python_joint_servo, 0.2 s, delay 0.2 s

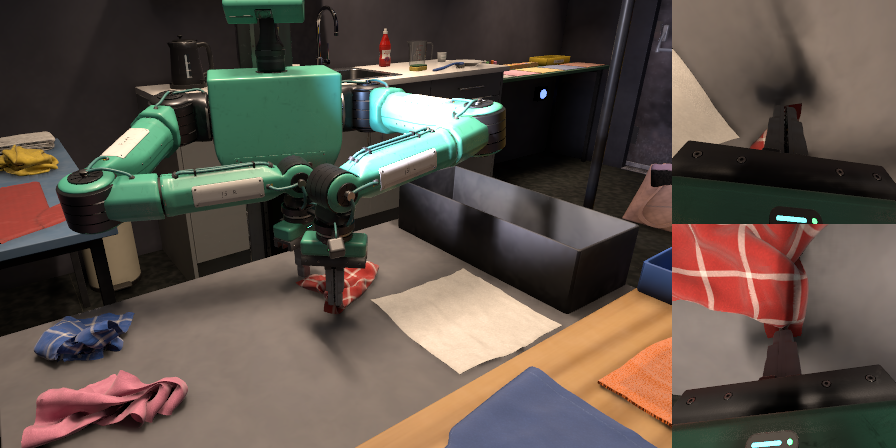R joints 80 21 -89 116 80 -90 55, 441 0 26, 0 3 -100, 63 -77 -2, 0. L joints 93 20 -98 90 93 -83 48, 606 30 54, 0 -1 -100, -36 -93 0, 2. Torso joints 451. Base. Camera 1364 -139 534, -90 20 -40, 23 97 -2
right.servo_j([1.398, 0.372, -1.548, 2.022, 1.401, -1.576, 0.960])
right.gripper.move(0.000)
left.servo_j([1.624, 0.347, -1.712, 1.563, 1.615, -1.440, 0.839])
left.gripper.move(0.002)
torso.move(0.451)
base.move(0.000, 0.000, 0.000)

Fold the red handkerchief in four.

right.servo_j([1.399, 0.358, -1.549, 1.997, 1.419, -1.589, 0.967])
left.servo_j([1.621, 0.349, -1.708, 1.563, 1.614, -1.443, 0.778])
left.gripper.move(0.005)
